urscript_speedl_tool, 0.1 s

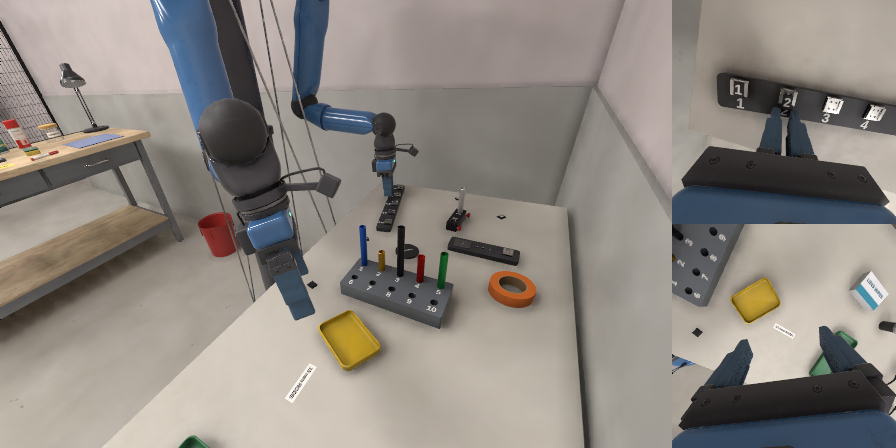R -80 296 323, 21 97 -13, 18 -17 -97, 94. L 139 456 941, 7 100 -2, -32 0 -95, 12. Base. Camera 486, -5 52 85, 100 9 0

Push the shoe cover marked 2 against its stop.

speedl(in_tool([0.000, 0.000, 0.000, 0.00, 0.00, 0.00]), a=5) # right
rq_move(0) # right
speedl(in_tool([0.016, 0.001, -0.002, 0.00, 0.00, 0.00]), a=5) # left
rq_move(222) # left
set_base([0.000, 0.000, 0.00])
